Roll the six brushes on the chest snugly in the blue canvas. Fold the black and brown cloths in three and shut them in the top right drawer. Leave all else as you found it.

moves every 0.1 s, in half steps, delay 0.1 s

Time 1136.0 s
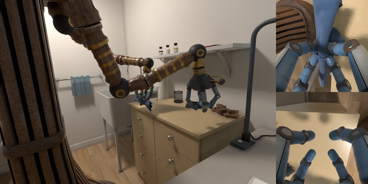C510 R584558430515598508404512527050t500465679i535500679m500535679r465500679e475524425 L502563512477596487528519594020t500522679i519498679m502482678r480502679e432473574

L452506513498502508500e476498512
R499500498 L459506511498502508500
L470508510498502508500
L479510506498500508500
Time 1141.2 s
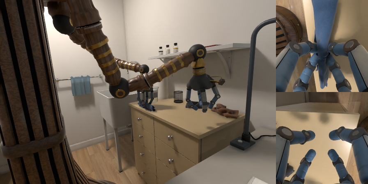C510 R584558430515598508404512527050t500465679i535500679m500535679r465500679e475524425 L512577528501600500532499595019t500522678i519498678m502483678r481502678e424476576

L511500505505500489500
L511502505505500489500
L509502505505500491500
L510502503505500491500
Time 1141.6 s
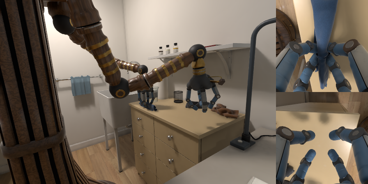C510 R584558430515598508404513527050t500465679i535500679m500535679r465500679e475524425 L515578530508600504532494595019t500522678i518498678m502483678r481501678e423476576

L508500502504500493500
L504500501504500495500
L504500501502500494500
L504502499501500496500
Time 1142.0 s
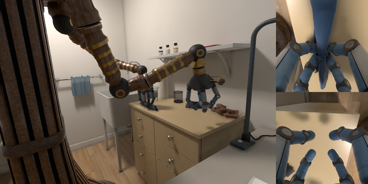C510 R584558430515598508404512527050t500465679i535500679m500535679r465500679e475524425 L516578531512599506531491594019t500521678i518498678m502483678r481501678e422477576

hold
hold
L498498499
hold
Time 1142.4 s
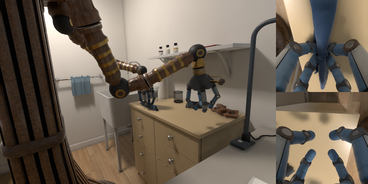C510 R584558430515598508404512527050t500465679i535500679m500535679r465500679e475524425 L517578531513599506531490594019t500521678i518498678m502483678r481501678e422477576

hold
hold
hold
hold
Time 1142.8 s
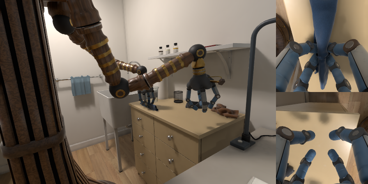C510 R584558430515598508404513527050t500465679i535500679m500535679r465500679e475524425 L517578531513599506531490594019t500521678i518498678m501483678r481501678e422477576

L501500498
L501502498
L501502498
L501502498
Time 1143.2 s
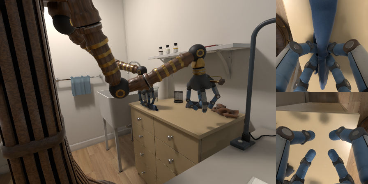C510 R584558430515598508404513527050t500465679i535500679m500535679r465500679e475524425 L517579531513599506531490594019t500521678i518498678m501483678r481501678e422477576

hold
hold
L498500499
hold
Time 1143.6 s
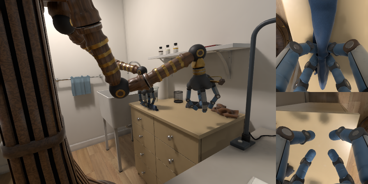C510 R584558430515598508404513527050t500465679i535500679m500535679r465500679e475524425 L517579531513599506531490594018t500521678i518498678m501483678r481501678e422478576

hold
hold
Lt500499499i499502499m499501499r501499499
Lt500503500i504502500m499495500r496499500
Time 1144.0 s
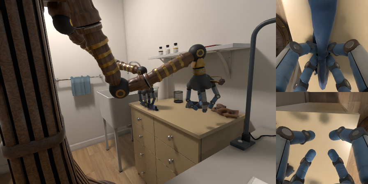C510 R584558430515598508404513527050t500465679i535500679m500535679r465500679e475524425 L517579531513599506531490594019t500522678i518498678m501483677r481501678e422478576

Lt500507500i510502501m499489501r491499501
Lt500508500i511501501m499488501r490499501
Lt500506501m499491501r492499501
Lt500502501
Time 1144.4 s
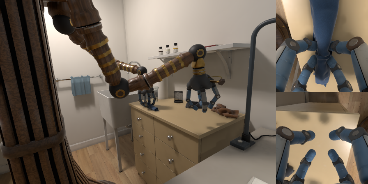C510 R584558430515598508404513527050t500465679i535500679m500535679r465500679e475524425 L517580531513599506531490594039t500530679i529500679m500471678r471500679e422478576

hold
hold
hold
hold
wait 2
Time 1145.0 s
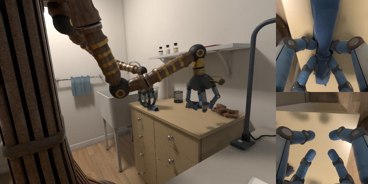C510 R584558430515598508404513527050t500465679i535500679m500535679r465500679e475524425 L517580531513599506531490594040t500530679i530500679m500470679r470500679e422478576

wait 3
Lt500503500i503500500m500497500r497500500
L501496498499500502500t500509500i509500500m500491500r492500500
L501496498499500504500t500514500i514500500m500486500r487500500
L501496498499500504500t500513500i513500501m500487501r487500500
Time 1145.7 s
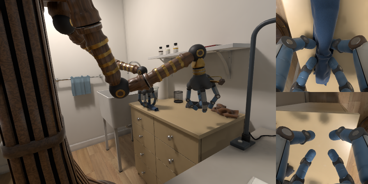C510 R584558430515598508404513527050t500465679i535500679m500535679r465500679e475524425 L517579531511599505532491594060t500541679i540500679m500461679r461500679e423477576

hold
L501498498499500502500i504500500m500496500
L499496498499500504500
L498494499
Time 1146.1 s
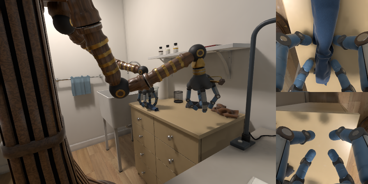C510 R584558430515598508404513527050t500465679i535500679m500535679r465500679e475524425 L517579531509600505532493595071t500546679i545500679m500455679r454500679e424477576

L501494498498500501500
L501494498497500503500
hold
L499494498499500502500
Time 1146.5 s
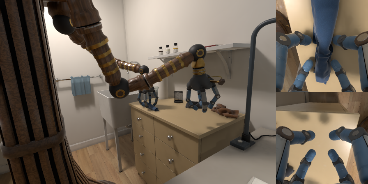C510 R584558430515598508404513527050t500465679i535500679m500535679r465500679e475524425 L517578531507600503532495595072t500546679i546500679m500455679r454500679e424476576

L499486498499500502500
L499478498499500502500
L501470496499500502500
L501464496499500502500
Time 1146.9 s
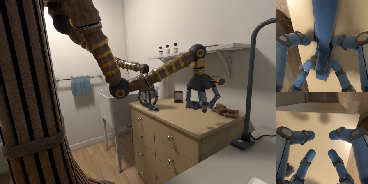C510 R584558430515598508404513527050t500465679i535500679m500535679r465500679e475524425 L517573531506600502532496595072t500546679i546500679m500455679r454500679e425474577

L502460494499500504500
L504462493499500504500
L508468486499498504500
L513472483
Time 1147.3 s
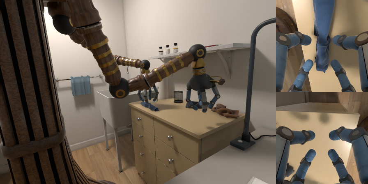C510 R584558430515598508404513527050t500465679i535500679m500535679r465500679e475524425 L518566529504600502531497595072t500546679i546500679m500455679r454500679e427471577

L524476474499498502500e539490488
L533478466499496502500e549492483
L542482458499496502500e557496475
L546484455499496502500
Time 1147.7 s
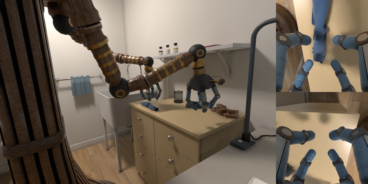C510 R584558430515598508404513527050t500465679i535500679m500535679r465500679e475525425 L527561522502600501529499596072t500546679i546500679m500455679r454500679e436469574

L551486453499498502500
L551488453498498501500
L551492454498496501500
L550494458
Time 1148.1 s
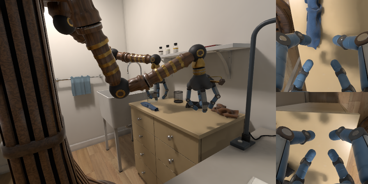C510 R584558430515598508404513527050t500465679i535500679m500535679r465500679e475525425 L538560512500600500526501596072t500546679i546500679m500455679r454500679e449470566

L547496462e553496461
L546496465e551492463
L547498468
L546500470
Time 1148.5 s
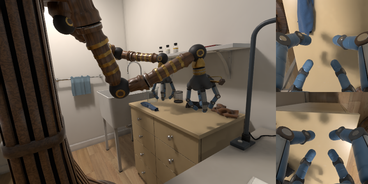C510 R584558430515598508404513527050t500465679i535500679m500535679r465500679e475524425 L548559506500600500526500596072t500546679i546500679m500455679r454500679e460469558

L546500470
L546500472
L543500473
L540500478
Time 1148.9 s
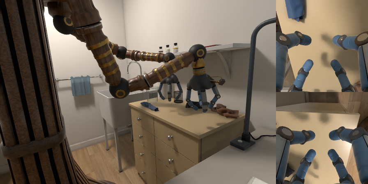C510 R584558430515598508404513527050t500465679i535500679m500535679r465500679e475525425 L558560500499600499526501596072t500546679i546500679m500455679r454500679e469468549

L534502483
L527500485
L520500487
L515500490
